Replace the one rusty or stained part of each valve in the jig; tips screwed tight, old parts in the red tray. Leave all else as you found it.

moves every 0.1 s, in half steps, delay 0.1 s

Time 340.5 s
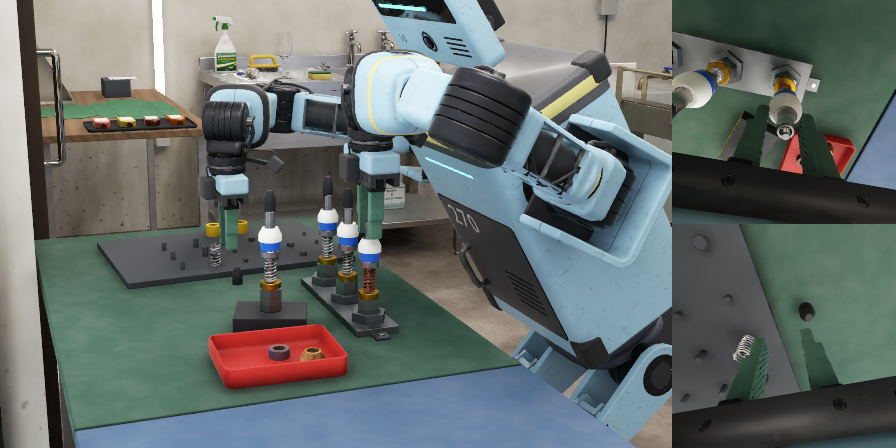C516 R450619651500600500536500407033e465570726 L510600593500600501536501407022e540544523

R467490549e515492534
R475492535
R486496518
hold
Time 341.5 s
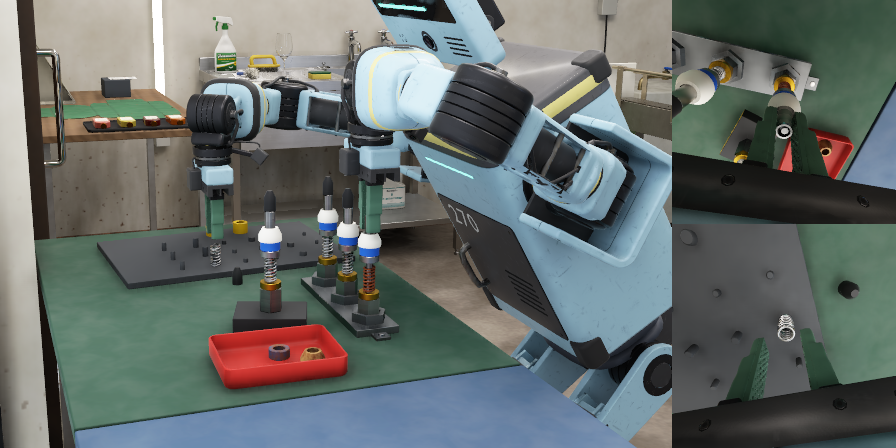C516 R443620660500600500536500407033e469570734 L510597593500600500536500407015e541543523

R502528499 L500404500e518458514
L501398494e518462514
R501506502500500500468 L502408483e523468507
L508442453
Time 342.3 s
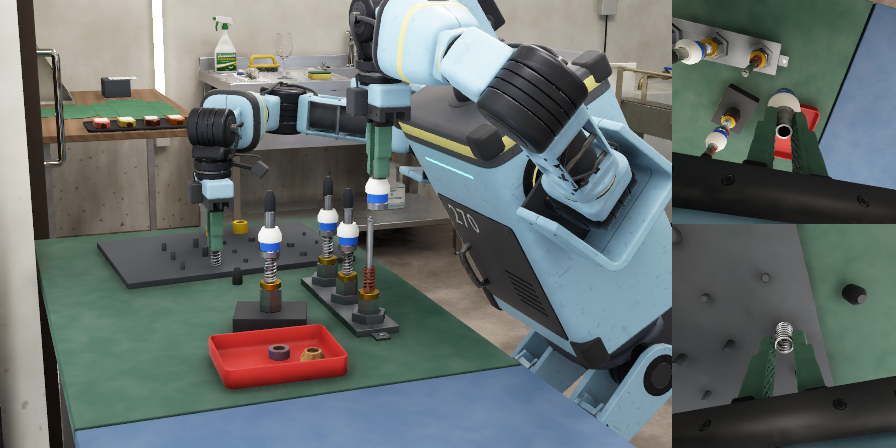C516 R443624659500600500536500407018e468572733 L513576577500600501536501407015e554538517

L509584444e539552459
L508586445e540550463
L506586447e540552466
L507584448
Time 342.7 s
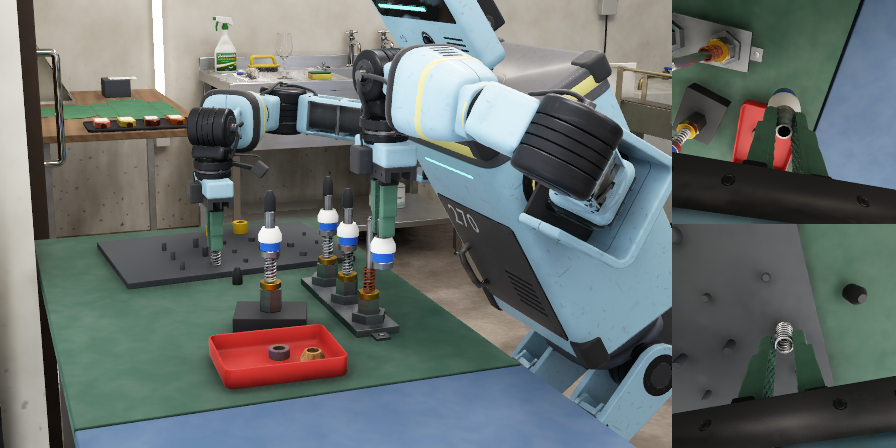C516 R443624660500600500536500407018e468572733 L515594564500600501536500407015e563550507

L509584450
L506582462
L504578476
L501568489
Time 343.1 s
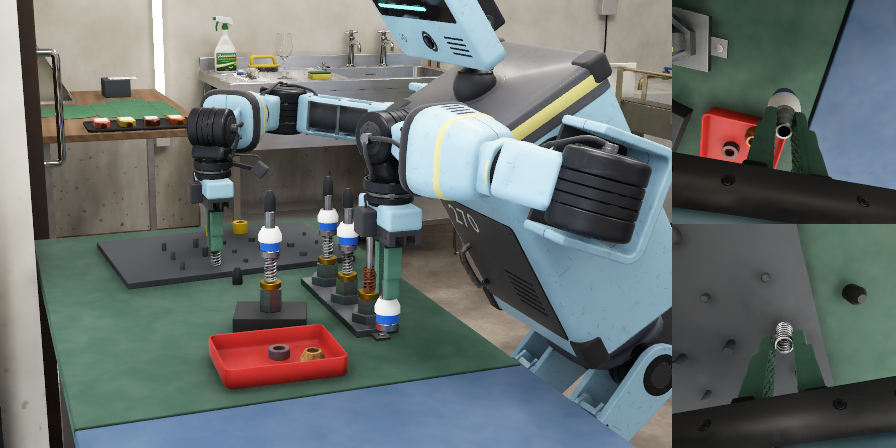C516 R443624660500600500536500407018e468572733 L517613555500600501536500407015e570562502

L500554497e500520497
L500536500e499510498
L498520501e502502499
L500510500
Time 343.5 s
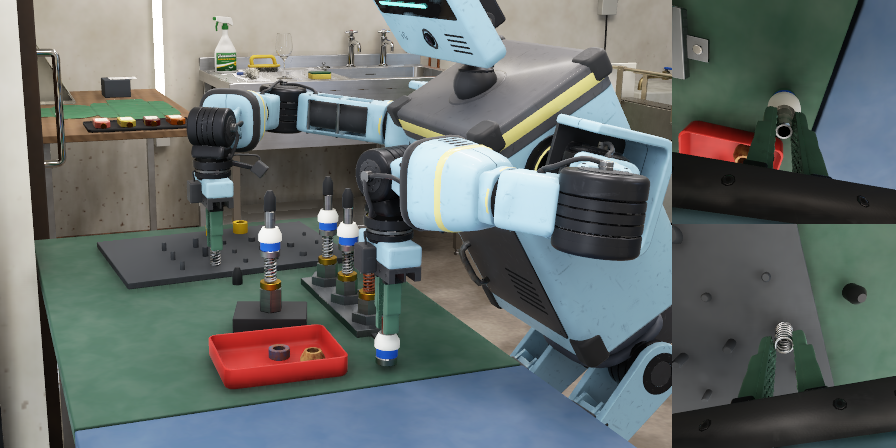C516 R443624660500600500536500407018e468572733 L517624554500600500536500407015e571567501

hold
hold
hold
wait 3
L500500500500500500517
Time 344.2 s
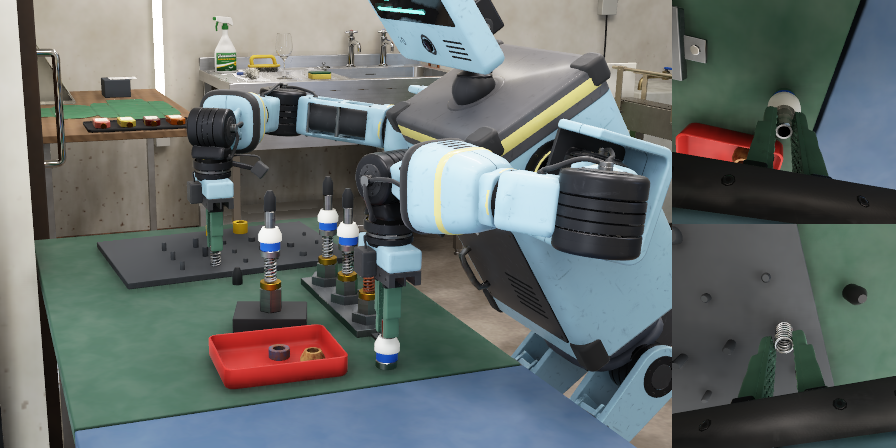C516 R443624660500600500536500407018e468573733 L517625554500600500536500407015e571567501

hold
hold
hold
L500486500
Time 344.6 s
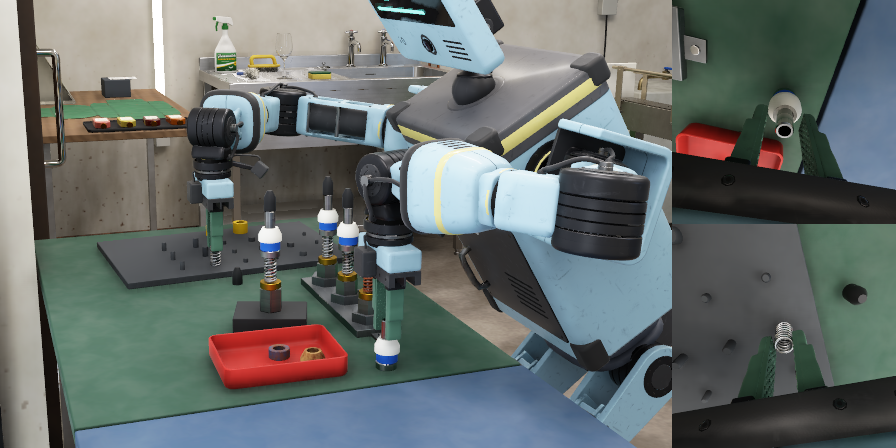C516 R443624660500600500536500407018e468573733 L517625554500600500536500407032e571567501

L500458500
L499436511
L496426531
L493422552
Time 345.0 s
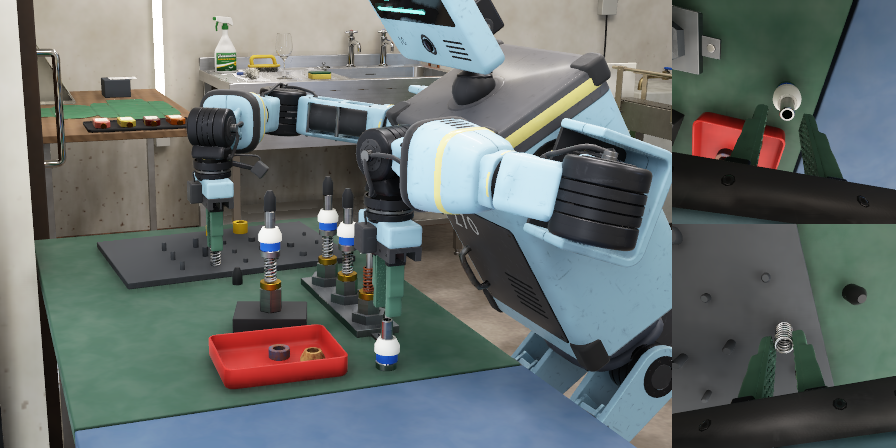C516 R443624660500600500536500407018e468573733 L516614556500600500536500407032e571564501

L489422570e445440533
L489426580
L489426586
L487432587
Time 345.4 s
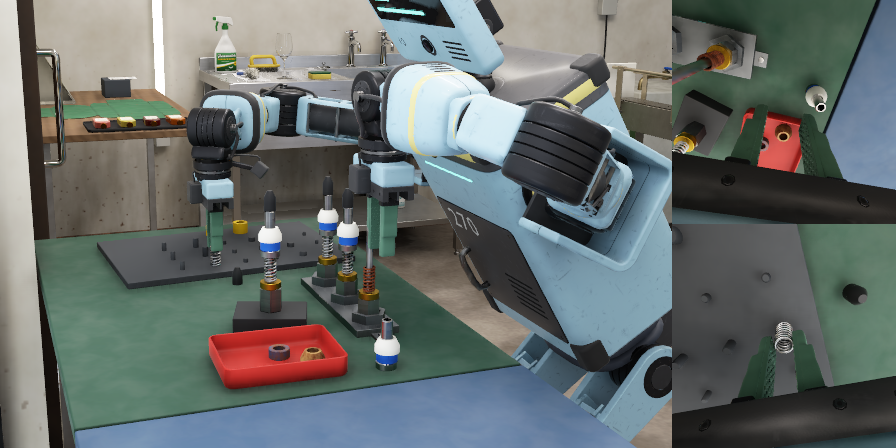C516 R443624660500600500536500407018e468573733 L514597571500600500536500407032e560552508

L487440590
L489454583e449450561
L491468566e463460550
L494482541
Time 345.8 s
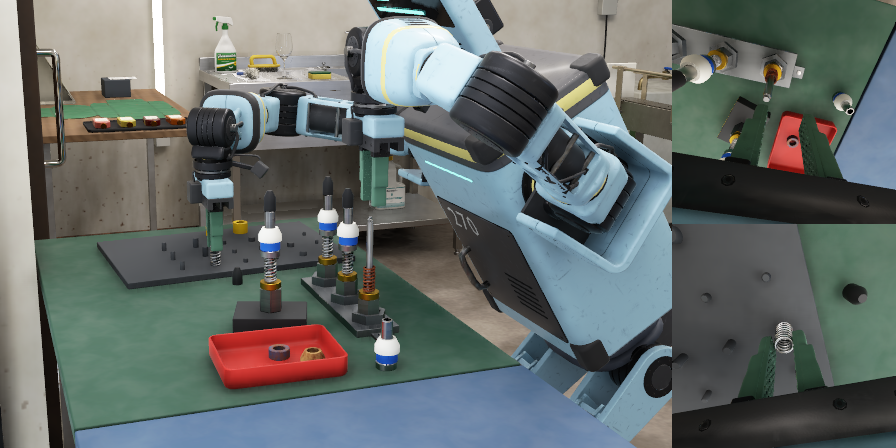C516 R443624660500600500536500407018e468573733 L511585589500600500536500407032e547540521

L496494518
hold
hold
hold
L500522497
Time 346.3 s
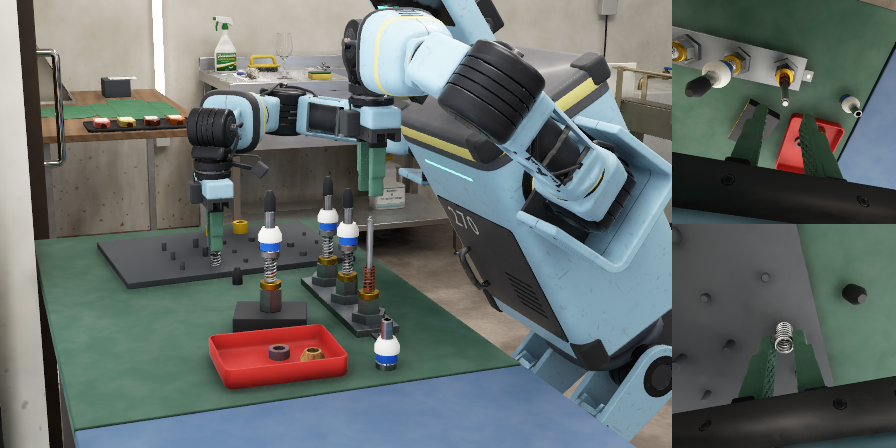C516 R443624660500600500536500407018e468573733 L510584593500600500536500407032e544537525

L499546498
L499562498
L500568500
L500572500
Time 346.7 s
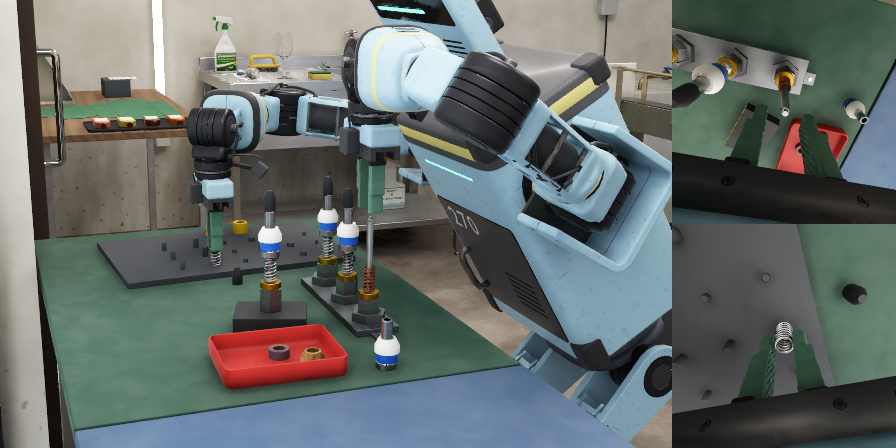C516 R443624660500600500536500407018e468573733 L510592593500600500536500407032e542541524

L500568500e488526497
L500560500e490522497
L500552500e490520497
L500538500
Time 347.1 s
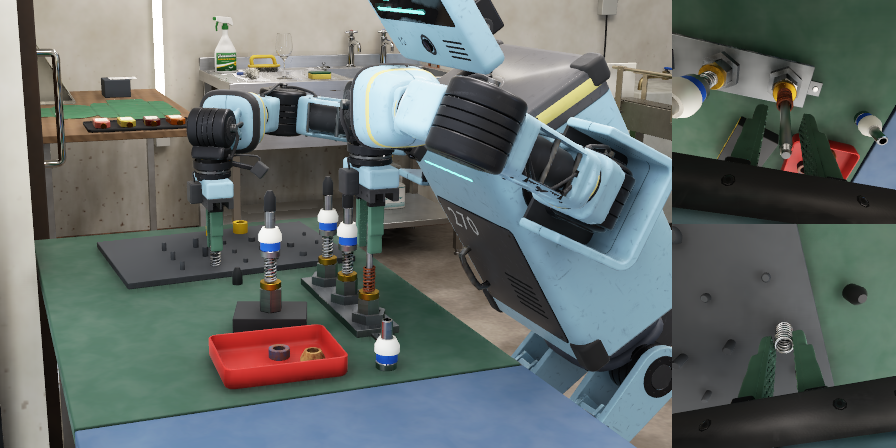C516 R443624660500600500536500407018e468573733 L510607593500600500536500407032e539547523

L500526500
hold
L500504500
hold
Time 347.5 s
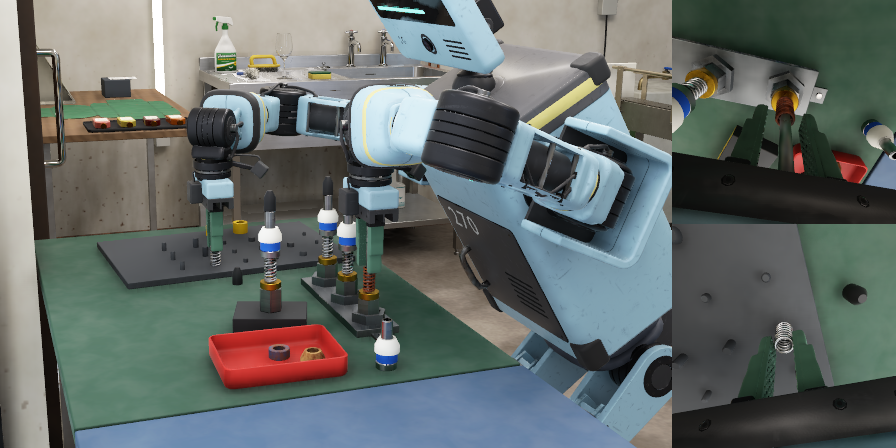C516 R443624660500600500536500407018e468573733 L510613593500600500536500407032e538550522

L500500500500500500468
hold
hold
hold
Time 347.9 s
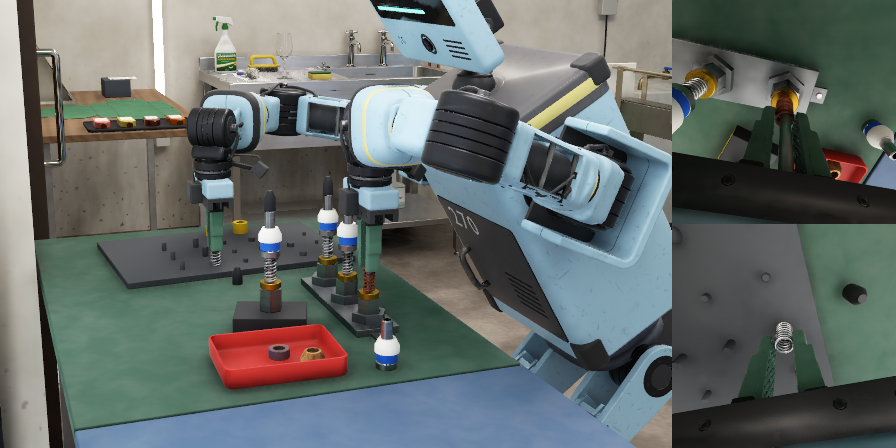C516 R443624660500600500536500407018e468573733 L510613593500600500536500407018e538550522

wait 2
R500474500 L500472500
R503448498 L500440500
R518428481 L503414500
R535424464 L502398499
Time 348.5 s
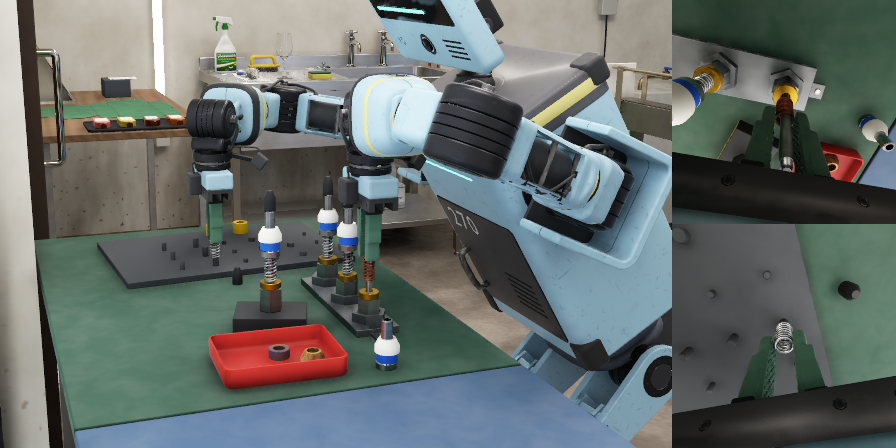C516 R444619659500600500536500407018e468571733 L510607593500600500536500407018e539547522

R550430450 L502390499e524450514
R560444440e490462452 L498392497e522452515
R566448435 L482404486e517464512
R565448433 L464424470
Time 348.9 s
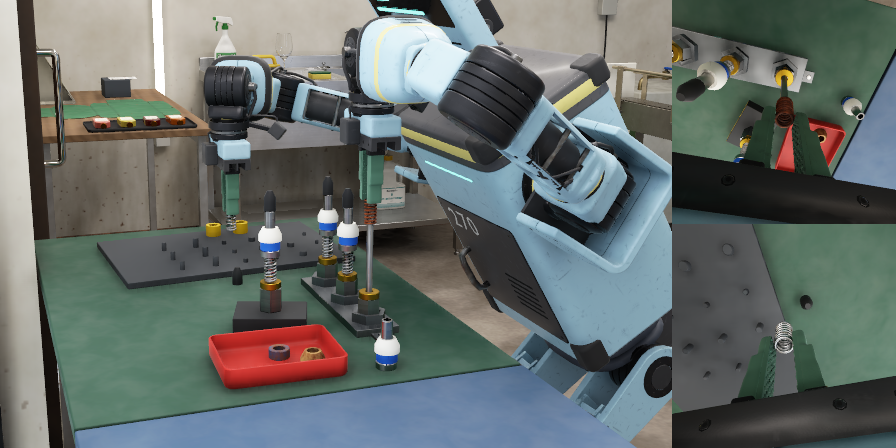C516 R454604650500600500536500407018e466563725 L510584593500600500536501407018e544538525

R563450435 L442466452
R565450433 L423506438
R565450433 L417534433
R565450433e508456433 L418544435e484534490
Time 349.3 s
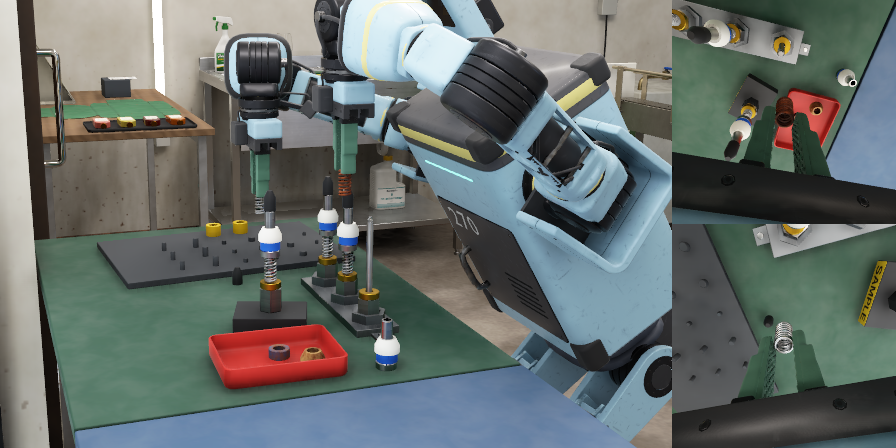C516 R468593635500600500536500407018e465555711 L498575583500600501536500407018e544538524

R564448436e514452430 L419548437e484534492
R564448436e518456429 L420550438e479534496
R566452435e521460427 L420554438e478532502
R566458432e527462425 L424558440
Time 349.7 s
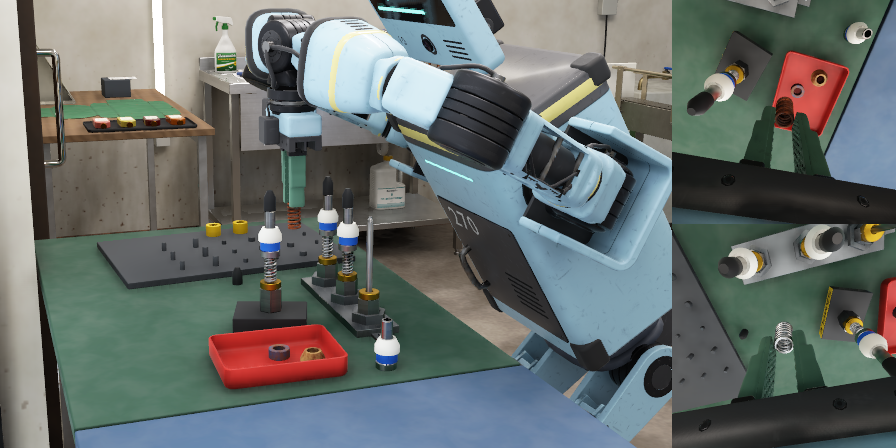C516 R483582621500600500536500407018e468545695 L481585569501600500536500407018e540546523

R571470429e530468422 L440574453
R573482427e533474423 L457586468
R574490429 L475578481
R569496433 L491560492501500502500
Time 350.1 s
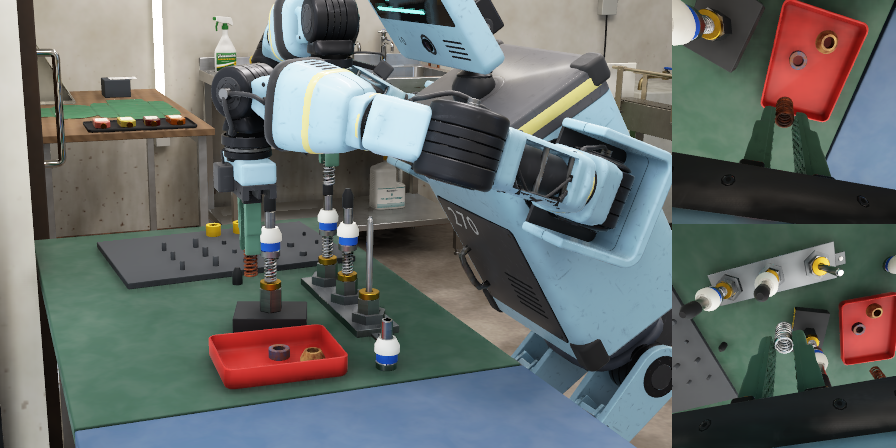C516 R498575606500600501536501407018e474538678 L468600558500600500536500407018e535554523

R556498445 L499530498
R539498462
R519498482 L500500503
R506500495
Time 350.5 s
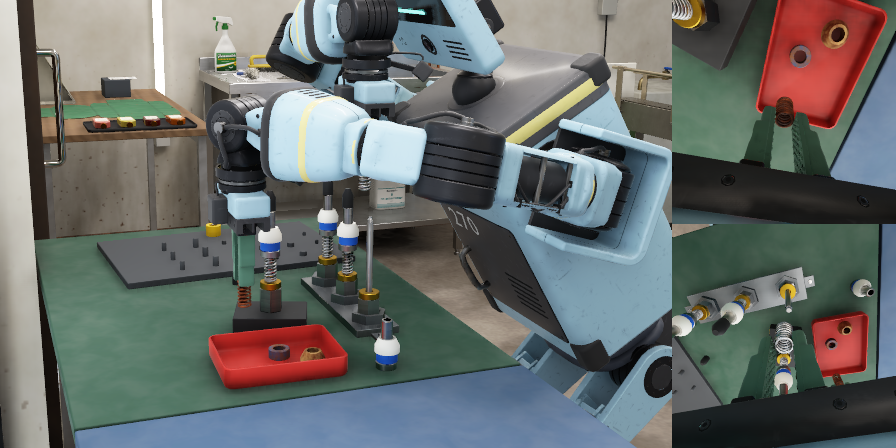C516 R511574594500600501536501407018e482536664 L467608557500600500536500407018e535558522

hold
hold
R501518502 L499520498
R501536502 L496542498
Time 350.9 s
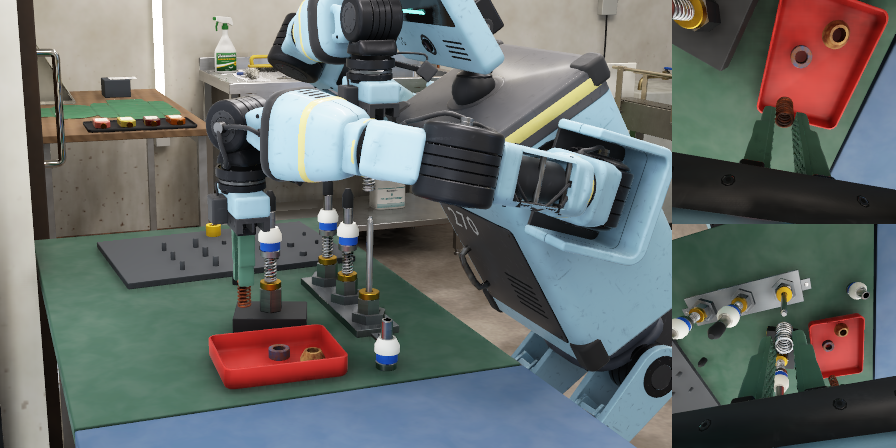C516 R511574593500600500536500407018e482536663 L467608557500600500536500407018e535558522

R501542502 L496558498
R500538500 L496562498
R500528500e496506501 L499556498
R500520500 L500544500
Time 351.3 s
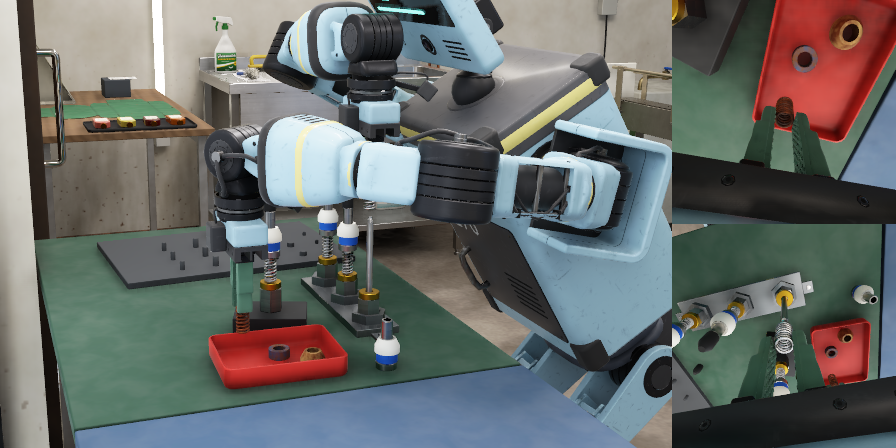C516 R512582594500600500536500407018e480540663 L466619557500600500536500407018e534564521

R501514502 L500528500
R500512500 L500518500
R500508500 L500508500
hold
